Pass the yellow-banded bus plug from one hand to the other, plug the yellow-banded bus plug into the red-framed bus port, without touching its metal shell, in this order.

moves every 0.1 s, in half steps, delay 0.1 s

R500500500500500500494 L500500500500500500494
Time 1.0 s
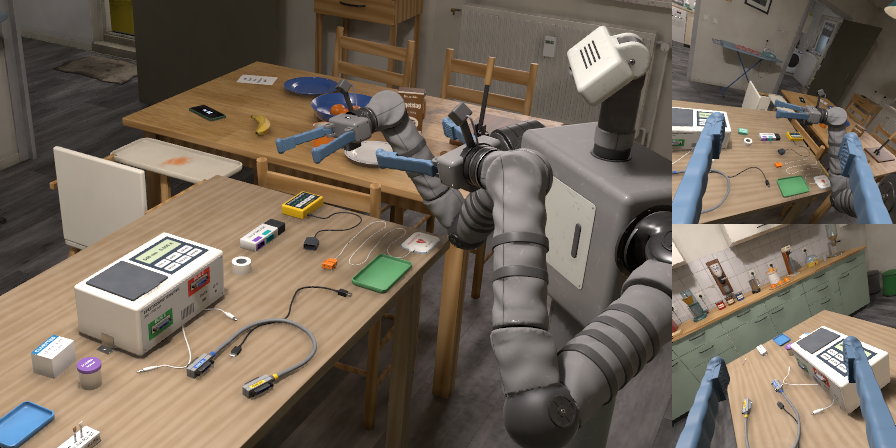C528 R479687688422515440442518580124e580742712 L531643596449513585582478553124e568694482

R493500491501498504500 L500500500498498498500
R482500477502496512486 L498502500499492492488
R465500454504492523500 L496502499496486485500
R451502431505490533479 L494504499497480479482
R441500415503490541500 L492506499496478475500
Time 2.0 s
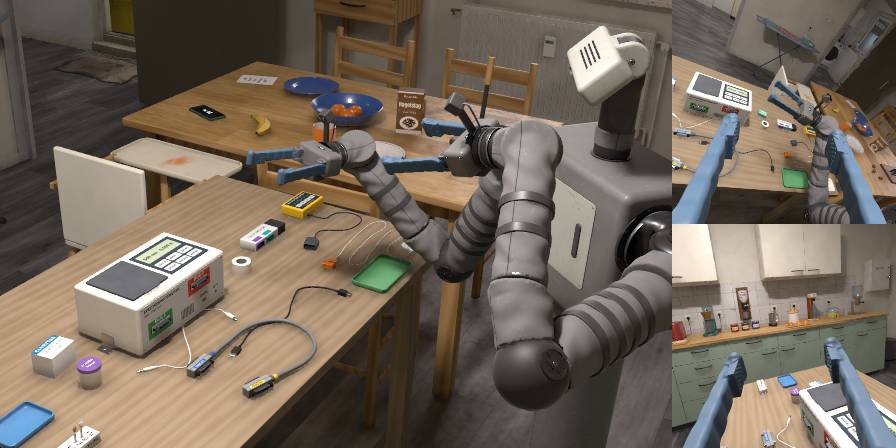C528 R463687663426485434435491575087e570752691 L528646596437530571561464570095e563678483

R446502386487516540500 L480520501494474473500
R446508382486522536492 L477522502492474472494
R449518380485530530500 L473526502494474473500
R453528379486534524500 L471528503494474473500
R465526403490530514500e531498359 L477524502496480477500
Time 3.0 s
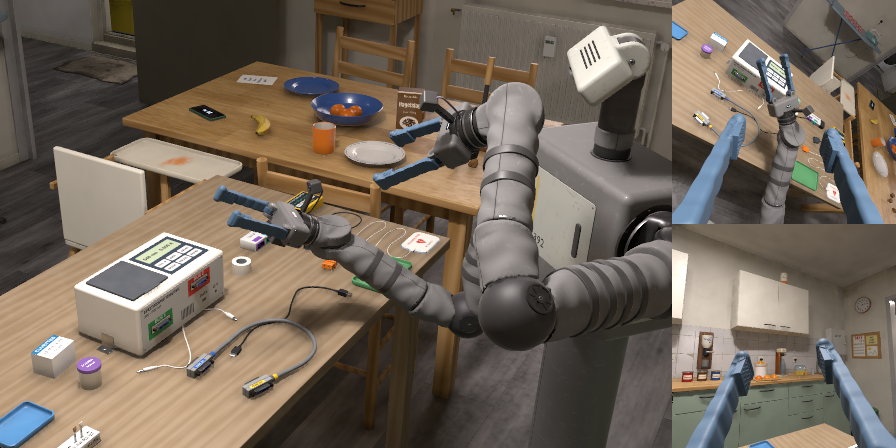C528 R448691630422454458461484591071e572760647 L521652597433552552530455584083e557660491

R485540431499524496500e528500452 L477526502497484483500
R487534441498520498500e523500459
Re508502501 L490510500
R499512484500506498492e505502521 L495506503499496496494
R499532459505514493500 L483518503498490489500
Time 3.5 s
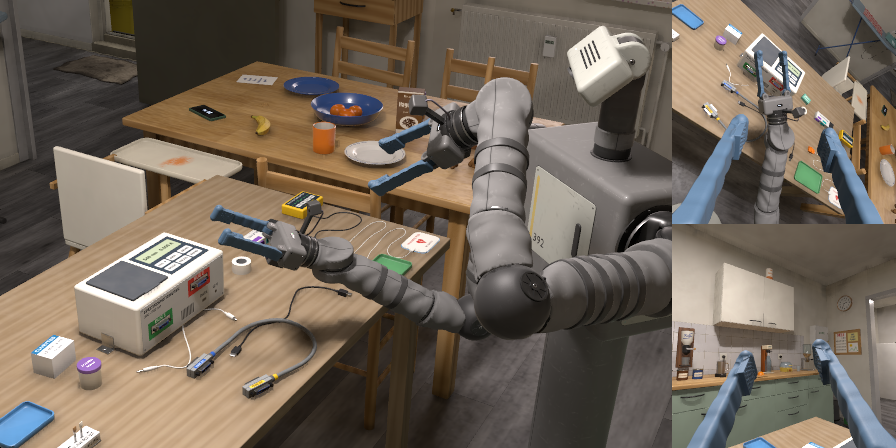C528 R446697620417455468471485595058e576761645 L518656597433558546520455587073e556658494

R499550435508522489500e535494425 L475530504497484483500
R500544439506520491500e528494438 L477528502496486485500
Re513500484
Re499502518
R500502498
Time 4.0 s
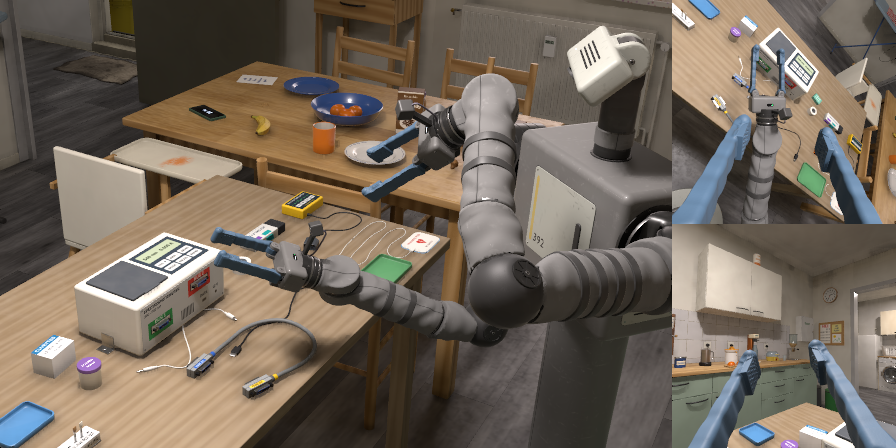C528 R446703611412460476481483597055e580760639 L515660598435565540510455589072e554656497

Re493504527 L500500500
hold
R500502498500500500492e494502521 L500502502500500500494
R504520474505508495500 L488516502499494494500
R506526466507510493500 L475534504496486485500
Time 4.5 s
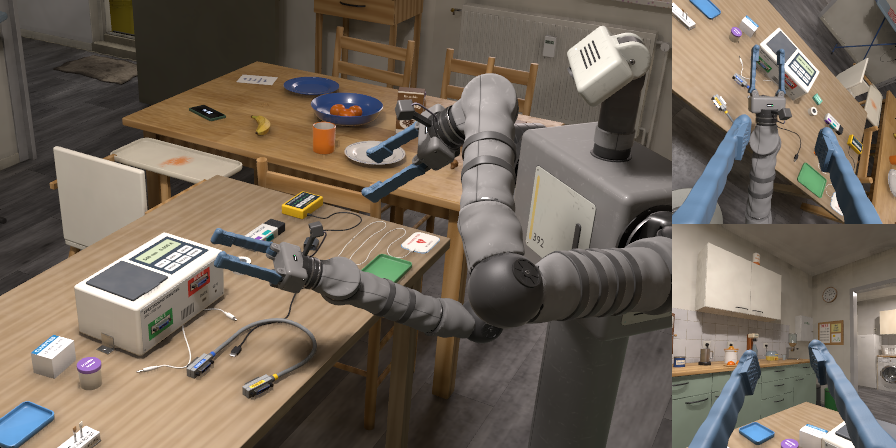C528 R446704611412460476481483597055e579761643 L515660598435565540510455589072e554656497

R505524470 L473534504497486483500
L483522503498490489500
hold
L498504500
hold
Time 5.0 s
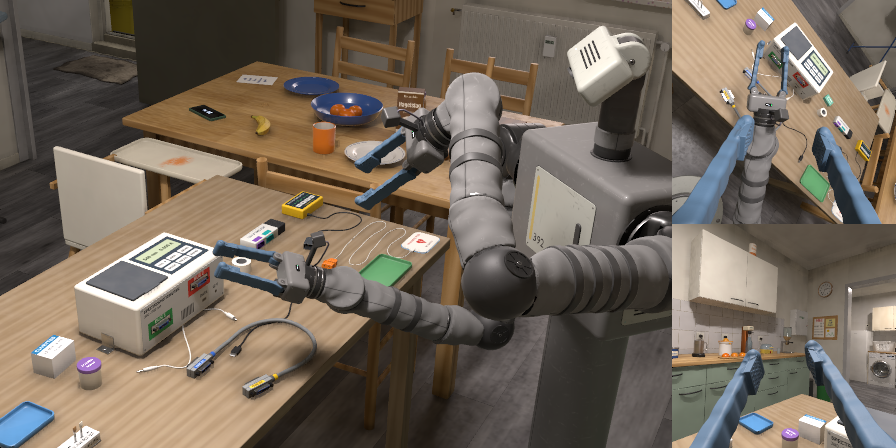C528 R447707606409463478485481597047e583760636 L511665598438570534500456590066e553655500

hold
L500500500
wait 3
R503494496502500502500
R506486491501500506500
R513472484502502512500
R518460475501502516500
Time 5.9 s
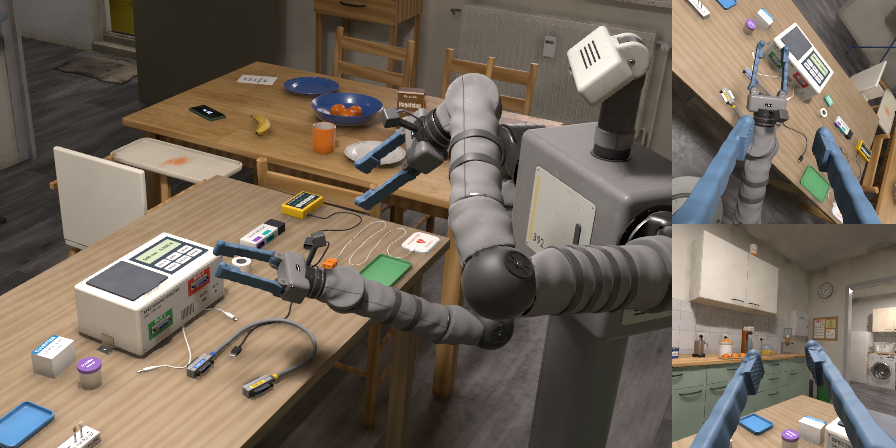C528 R447706606410463478485480597047e582760636 L511665598438570534500456590066e553655500

R528450468502504523500
R534440463502506527500e490500511
R543436460499508530500
R549436463497512532500e485502518
R554442466497516530500e483502519
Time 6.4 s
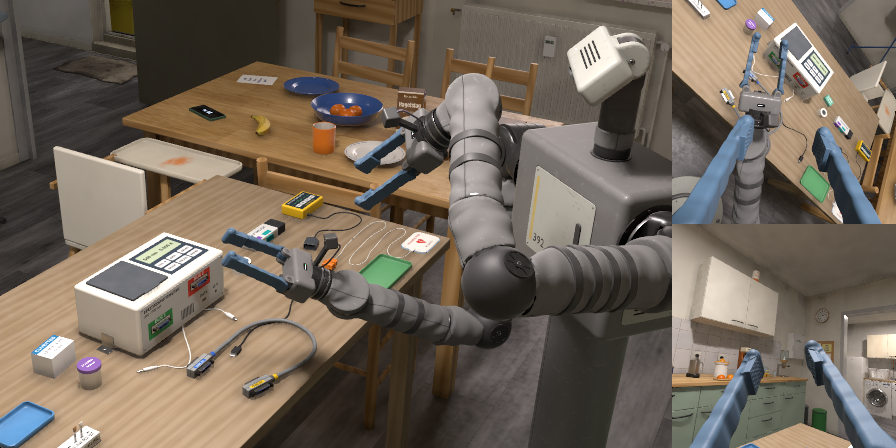C528 R453696600416449481491477597047e581760637 L511665598438570534500456590066e553655500

R557450471495522528500e482502521
R559464475494526521500e480502523
R558482481495532515500e480502523
R555504487497536506500e480500525
R552526490501540496500e480500525
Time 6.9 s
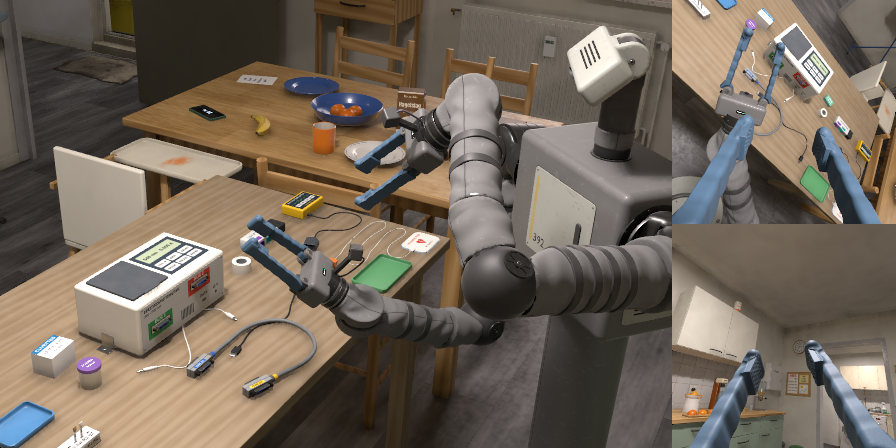C528 R464687594425435495510480597047e578760641 L511665598438570534500456590066e553655500

R548548490505542485500e480500525
R544570491512544476500e480500523
R544588491520546465500e482500523
R544606491529546458500e482498521
R548618490536546451500e482498521
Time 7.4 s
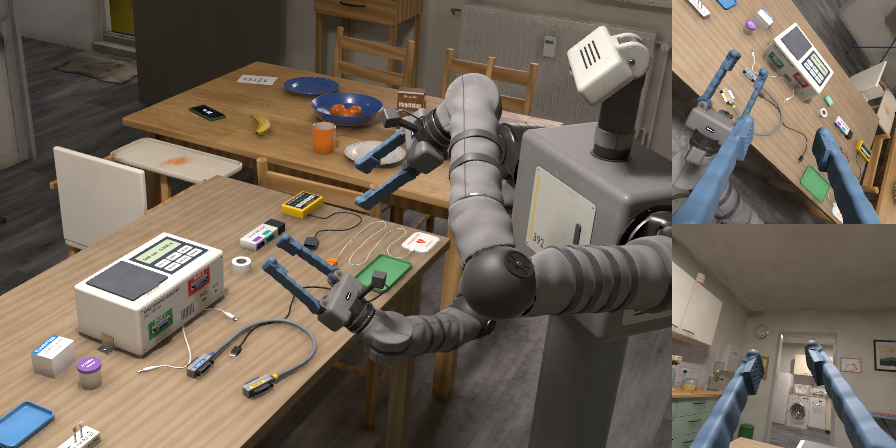C528 R474696592420442515536472589047e574760646 L511665598437570534500456590066e553655500

R552624492547544449500e484498522
R556624495553540448500e485498520
R559620500561538447500e489498520
R562614502565534450500e489498518
R564604506567530452500e489498516
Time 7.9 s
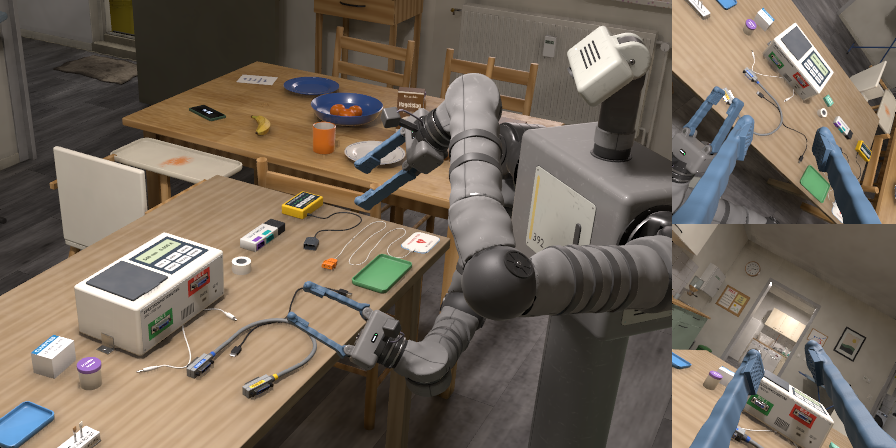C528 R485721590410466525542433560047e571760651 L511665598437570534500456590066e553655500

R561592510566526456500e491498517
R557578511565524460500e491498515
R553566513560520467500e494498511
R547552512553516472500e494498509
R539542512546512477500e496500510
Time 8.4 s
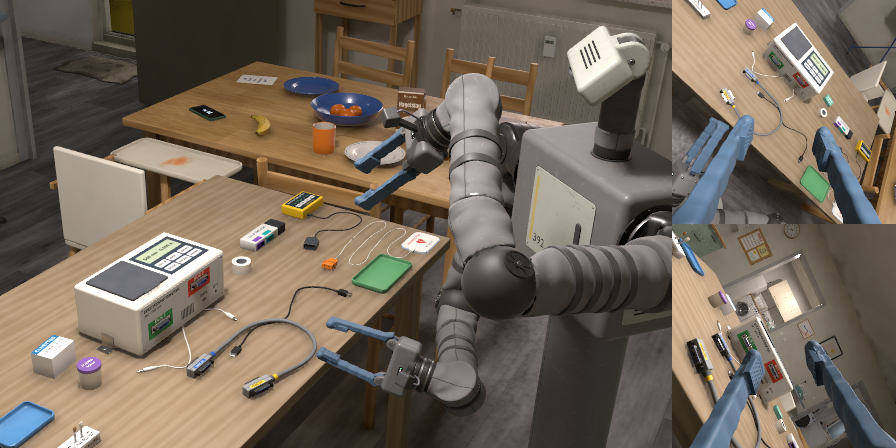C528 R498740592406480529524404514047e569759655 L511665598438570534500456590066e553655500

R529530511537510484500e497500506
R519520507526506488500e499500504
R512512504
R506506501507502497500
R502502500
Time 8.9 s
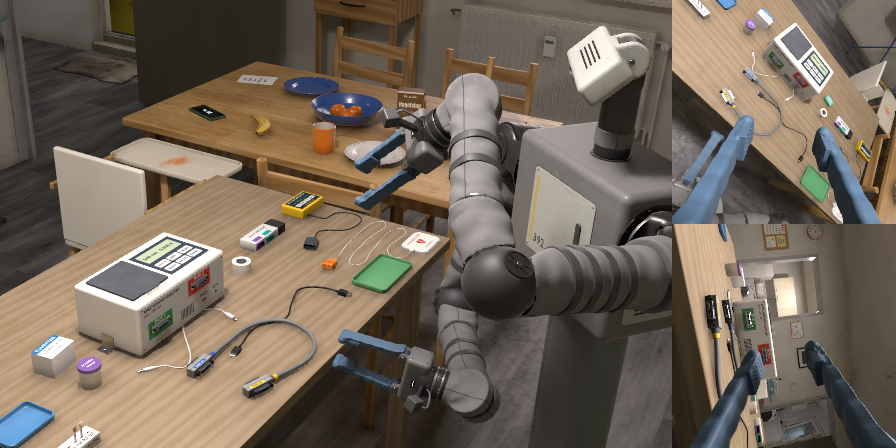C528 R504747594406484530513402487047e568759657 L511665598438570534500456590066e553655500

hold
hold
L491522503499496494496
L481548503498490489491
L466582507497484483500
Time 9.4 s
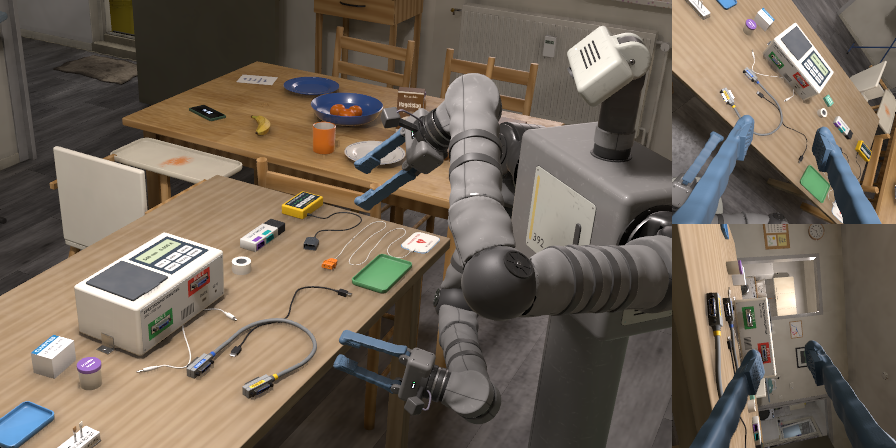C528 R504747594406483531513402486047e568759657 L511666598438570534499456590066e553655500

L454602509495480479486
L447616512496476475500
L443620513494476473490e479526541
L441622513494474473500
L442620511494476473495
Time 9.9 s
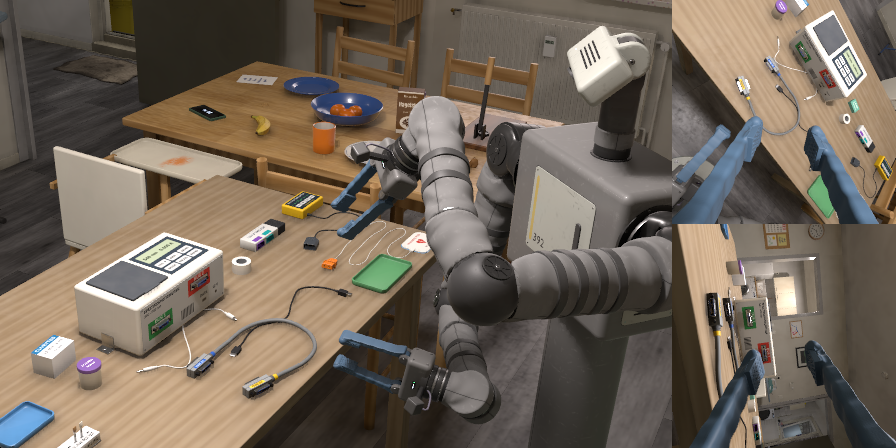C528 R504747594406483531513402486047e568759657 L502686600446580524480460590047e549661507

L440620510494474473500
L442620511494476475495
L443622513494474475500e481540564
L445622513496476475500
L447624512496474475500
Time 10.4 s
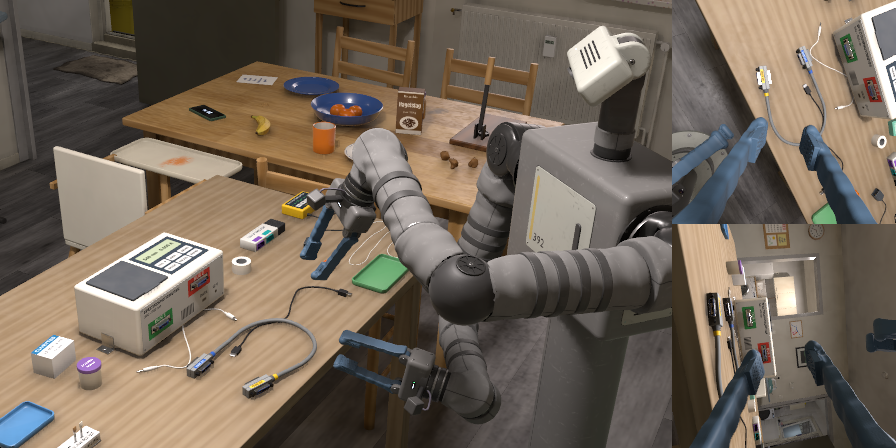C528 R504747594406483531513402486047e568759657 L489711603460591511458470586037e544669519

L450624510496476475500
L456626509494474475500
L460628508494476475500
L466630507495478479500
L473630506497484483500
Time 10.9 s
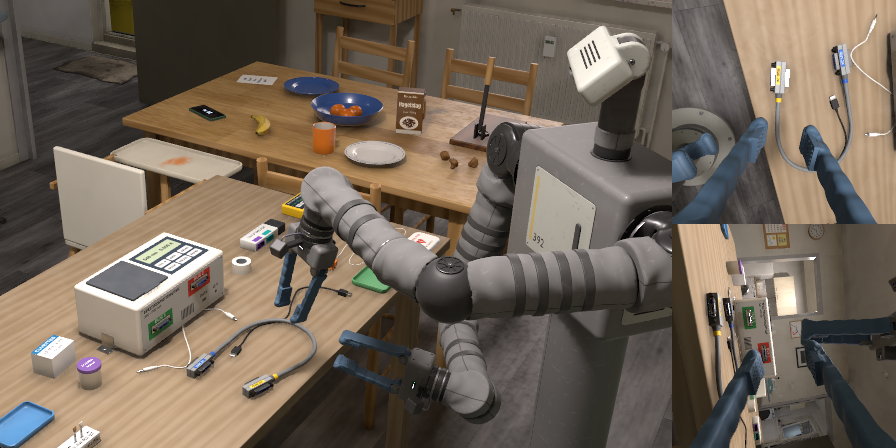C528 R504747594406483531513402486047e568759657 L479737605477597502438484577037e542679535

L479620505498488489500
L483604503e509544542
L489580502500498500500
L494558501
L496534501
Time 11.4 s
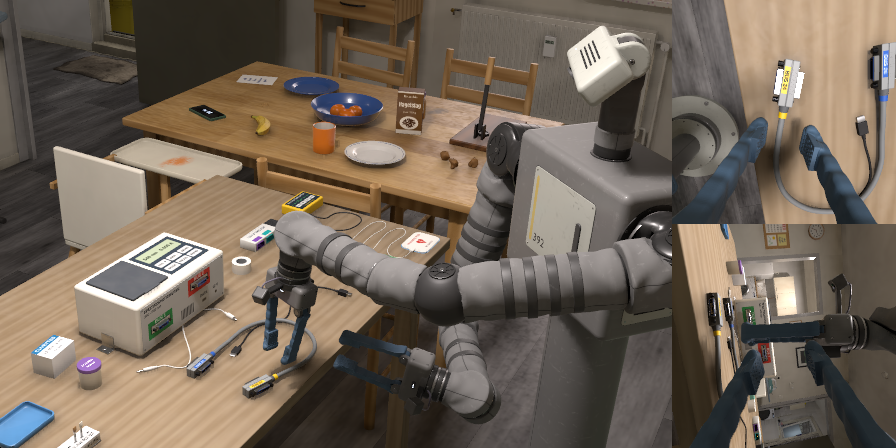C528 R504747594406483531513402486047e568759657 L475760606486599498431491572037e543689548

L498516500
hold
hold
hold
L498508498500500500484
L495518495
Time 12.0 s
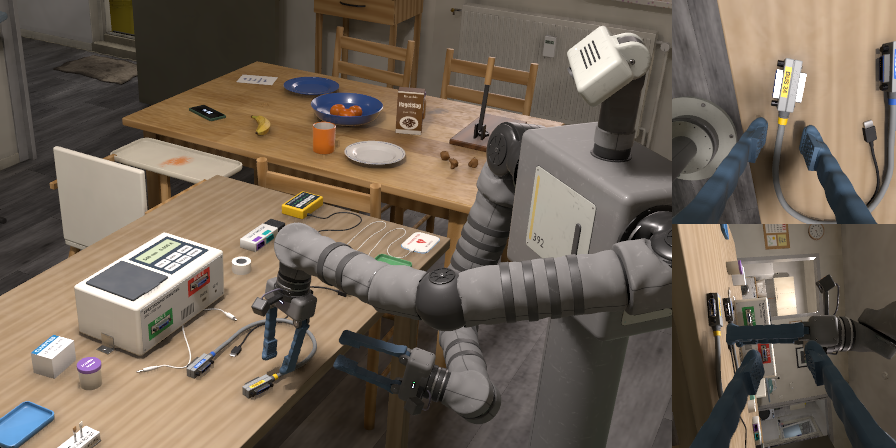C528 R504747594406483531513402486047e568759657 L475765606485599499431490572037e544691548

L493530493
L491536492
L493536495
L496530497
L498522500
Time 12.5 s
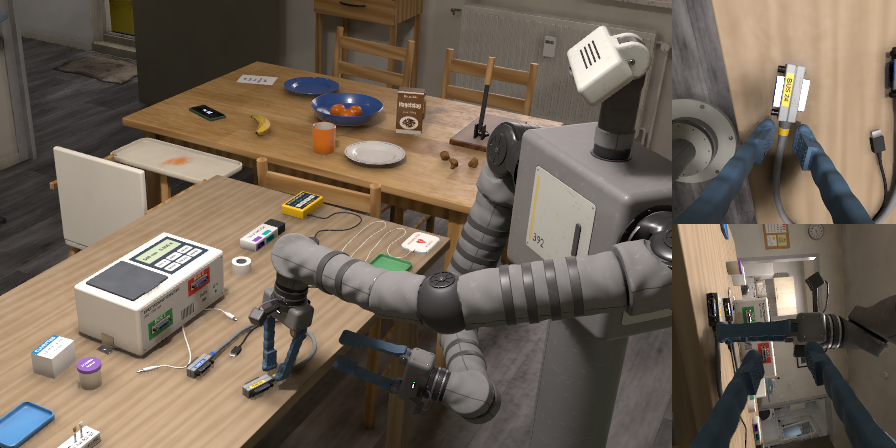C528 R504747594406483531513402486047e568759657 L473770605485599499431491572021e545694550

L498514500
hold
L500504500
L500504500500500500479
hold
hold
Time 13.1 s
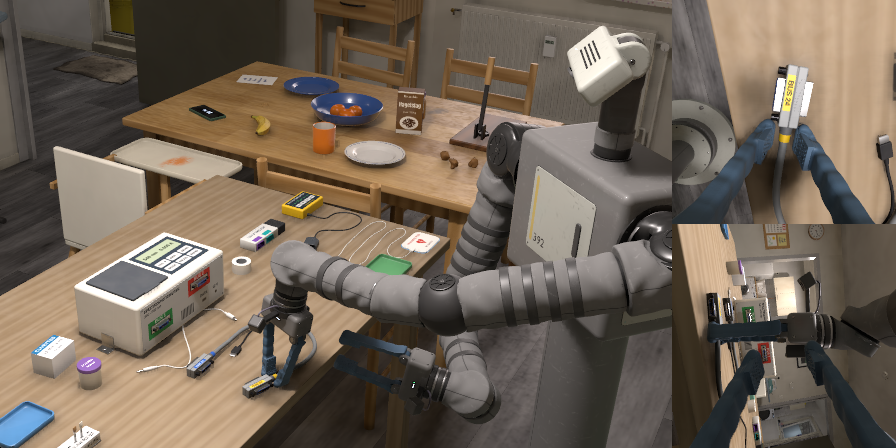C528 R504747594406483531513402486047e568759657 L473773605485599499431490572021e545695551

hold
hold
L500502500
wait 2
L500486500
L500468502502498500500
L499452506504490501500
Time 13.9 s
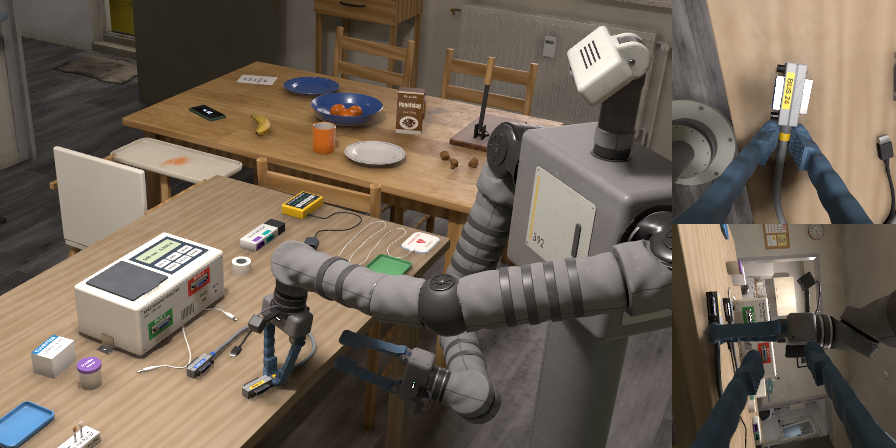C528 R504747594406483531513402486047e568759657 L473773605485599499431490572011e545695551

R498500500 L500448510507480497500
R489500502500504498500 L500448512509470495500
R477500506503508496500 L502450514513462494500
R460500508505514495500 L501450516515458492500
R448500508507518493500 L501452518515454492500
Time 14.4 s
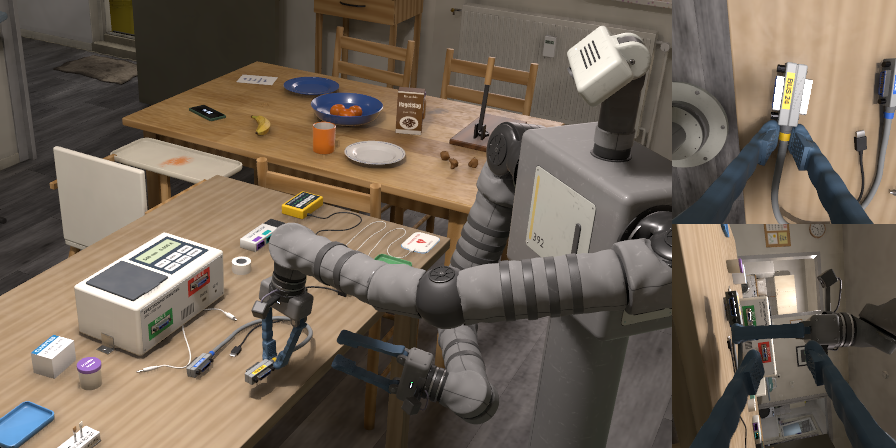C528 R503747594407484532512402486047e568759656 L473763606486599501421488561012e544690550

R440500508507522493500 L499454520515454492500
R438500508507522493500 L499454520515454492500
R438500510507522493500 L499454520515454492500
R437500512508520491500 L499454518515456492500
R443500515508520491500 L499456516513458494500
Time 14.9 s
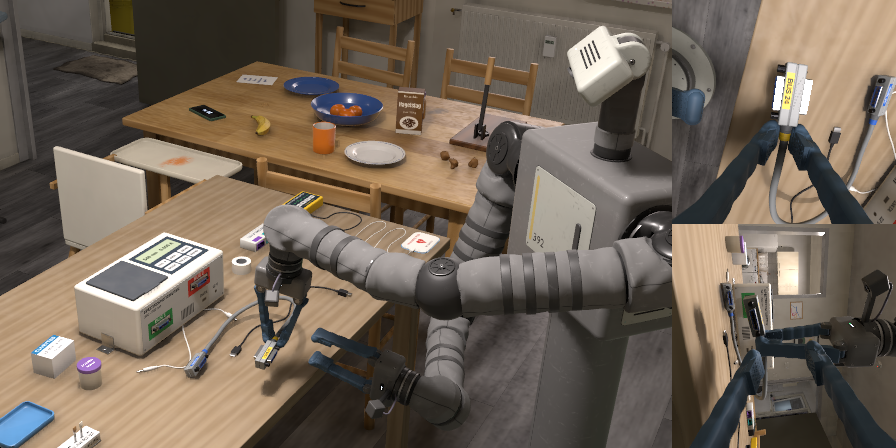C528 R492747595411486544506402480047e564758648 L473754610490599508407488534011e543687550

R451498514505516493500 L500460512513464496500
R465498515505512495500 L499466508509474497500
R476498512503508496500 L499472506507484497500e497482493
R487498508 L499480504
hold
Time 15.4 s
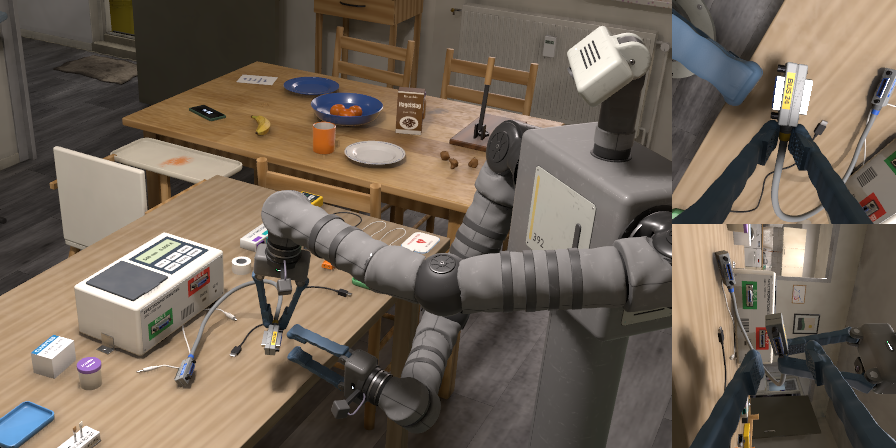C528 R481747599417488554498403475047e560756643 L473746613491599514401490507011e542684549

hold
hold
hold
R484498510
R469496517
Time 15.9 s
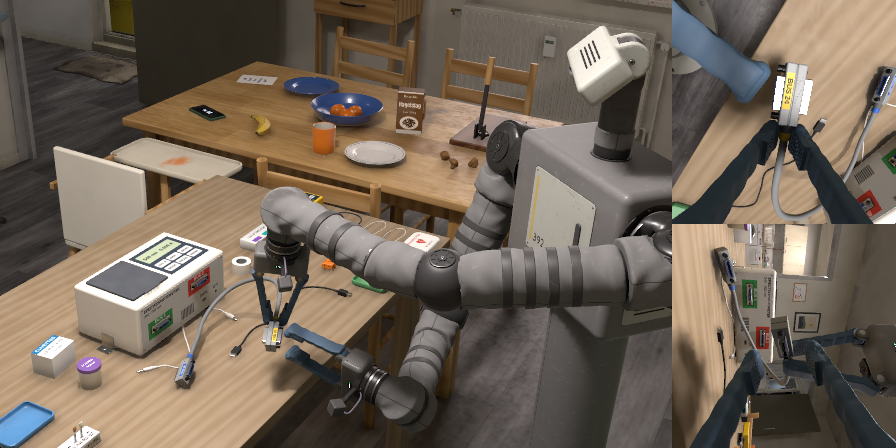C528 R480746599417488555497403475047e559756643 L473744613492599515401491506011e542683549

R457494525498498502500
R455494527498498502490
R466494523
R475496514
R489498508
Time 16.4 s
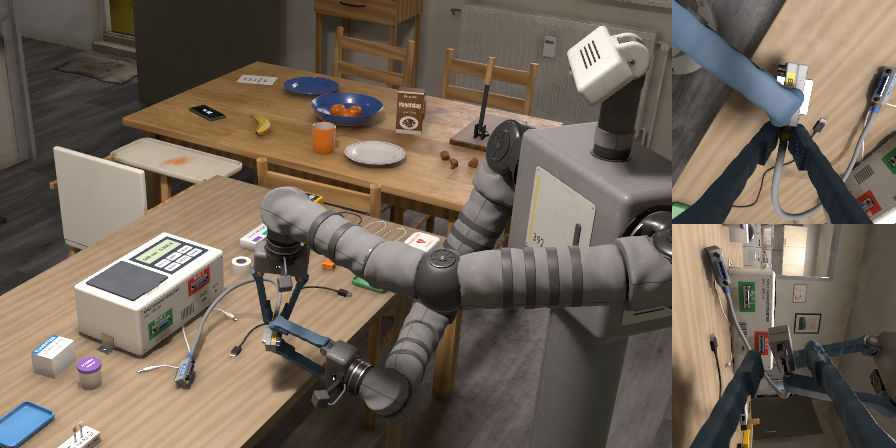C528 R473745604417488554498403476047e555754647 L473744613492599515401491506011e542683549

hold
hold
R500500500500500500463
hold
hold
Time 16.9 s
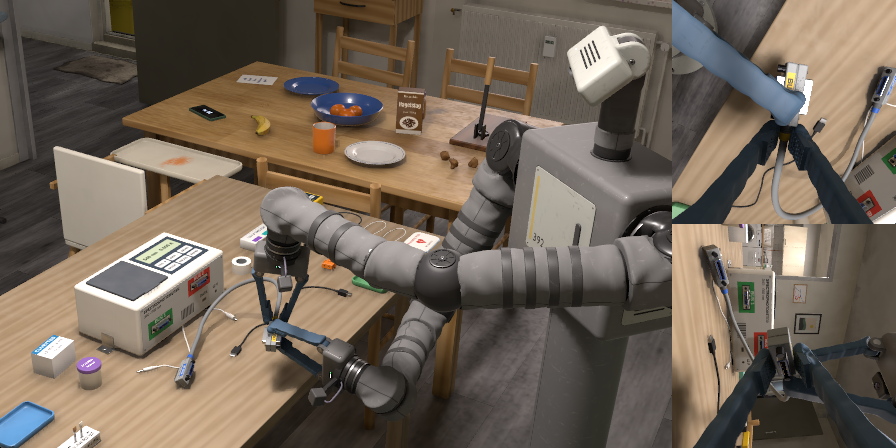C528 R472745604417488554498403476019e554754648 L473744613492599515401491506011e542683549

hold
hold
hold
L500500500500500500529
hold
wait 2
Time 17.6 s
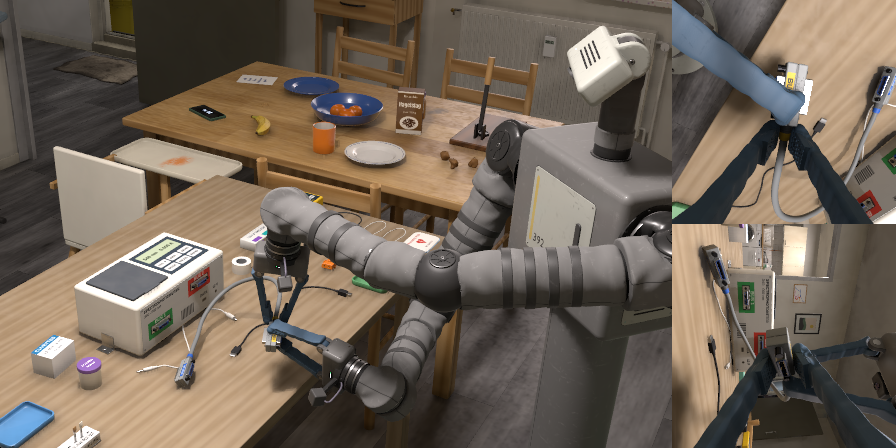C528 R472745604417488554498403476018e554754648 L473744613492599515401491506011e542683549

hold
hold
hold
L502486498
L503466494500500502500
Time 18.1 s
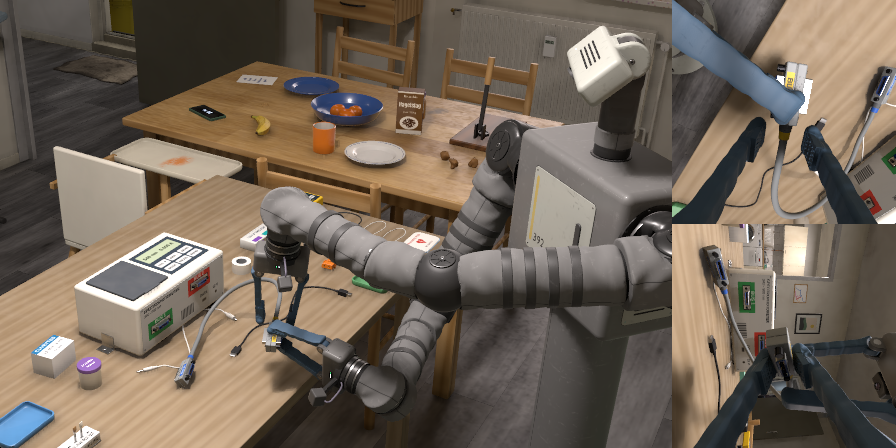C528 R472745604417488554498403476018e554754648 L473744613492599515401491506041e542683549

R506500511498504500500 L506440489503500507500
R514502525496510501500 L509424483506500513500
R524506551489522502500 L512418476513500520500
R530510576485532506500 L515416470516500525500
R523514593483538507500 L518418464519500530500
